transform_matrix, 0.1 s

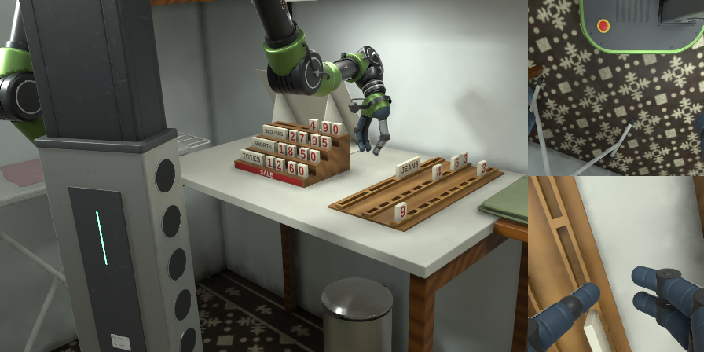R 513 -369 969, -10 10 -99, 59 81 2, 26, tips 0 -22 146, 12 21 147, -12 21 147. L 91 222 773, 2 -1 -100, -100 9 -3, 126, tips 0 75 145, 12 -74 147, -12 -74 147. Base. Camera -904 -675 1398, 86 39 -33, 39 -92 -7
right matrix: -0.801 0.591 -0.097 0.513 0.583 0.806 0.099 -0.369 0.137 0.023 -0.990 0.969; gripper: 0.026; thumb: 0.000 -0.022 0.146; index: 0.012 0.021 0.147; middle: -0.012 0.021 0.147
left matrix: -0.094 -0.995 0.025 0.091 -0.996 0.094 -0.006 0.222 0.004 -0.025 -1.000 0.773; gripper: 0.126; thumb: 0.000 0.075 0.145; index: 0.012 -0.074 0.147; middle: -0.012 -0.074 0.147
base: 0.000 0.000 0.000

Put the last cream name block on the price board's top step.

right matrix: -0.800 0.591 -0.098 0.513 0.583 0.806 0.101 -0.370 0.139 0.024 -0.990 0.969; index: 0.012 0.020 0.147
left matrix: -0.093 -0.995 0.025 0.092 -0.996 0.093 -0.004 0.221 0.002 -0.025 -1.000 0.773
base: -0.001 -0.052 0.059
